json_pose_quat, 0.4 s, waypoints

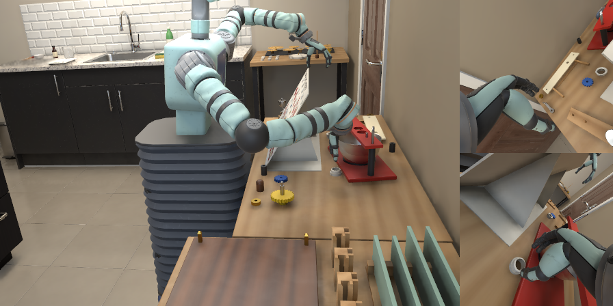R 475 -193 71, 0 2 -100, 1 100 2, 44, tips 13 11 105, 20 67 105, 6 67 105. L 451 369 252, 0 0 -100, -98 19 0, 64, tips 13 -1 104, 20 -78 105, 5 -78 105. Base. Camera 352 -1512 605, -15 92 -36, 99 13 -7
{"right": {"position": [0.475, -0.193, 0.071], "rotation": [0.001, -0.006, -1.000, -0.011], "gripper": 0.044, "thumb": [0.013, 0.011, 0.105], "index": [0.020, 0.067, 0.105], "middle": [0.006, 0.067, 0.105]}, "left": {"position": [0.451, 0.369, 0.252], "rotation": [0.002, 0.635, -0.773, 0.000], "gripper": 0.064, "thumb": [0.013, -0.001, 0.104], "index": [0.020, -0.078, 0.105], "middle": [0.005, -0.078, 0.105]}, "base": [0.000, 0.000, 0.000]}

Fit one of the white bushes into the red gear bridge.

{"right": {"position": [0.479, -0.190, 0.052], "rotation": [0.002, 0.016, -1.000, -0.011], "index": [0.020, 0.068, 0.105]}, "left": {"position": [0.451, 0.369, 0.253], "gripper": 0.065, "thumb": [0.013, 0.000, 0.104]}}
